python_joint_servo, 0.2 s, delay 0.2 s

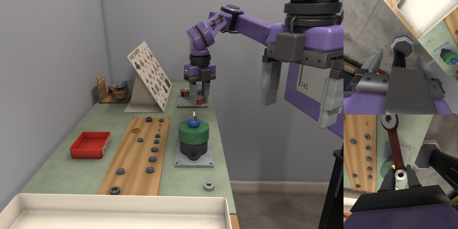R joints 121 59 65 124 -45 -100 -11, 412 -203 165, 0 1 -100, -98 -22 -1, 32. L joints 152 67 60 118 73 134 -159, 375 282 332, 0 0 -100, 38 -92 0, 94. Torso joints 776. Base. Camera 616 648 500, -11 -91 -41, -99 14 -3
right.servo_j([2.119, 1.037, 1.143, 2.168, -0.778, -1.751, -0.189])
right.gripper.move(0.032)
left.servo_j([2.657, 1.178, 1.054, 2.054, 1.276, 2.339, -2.767])
left.gripper.move(0.094)
torso.move(0.776)
base.move(0.000, 0.000, 0.000)

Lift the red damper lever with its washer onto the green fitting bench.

right.servo_j([2.003, 1.319, 0.906, 2.320, -1.193, -1.571, 0.096])
right.gripper.move(0.023)
left.servo_j([2.657, 1.180, 1.053, 2.054, 1.274, 2.340, -2.769])
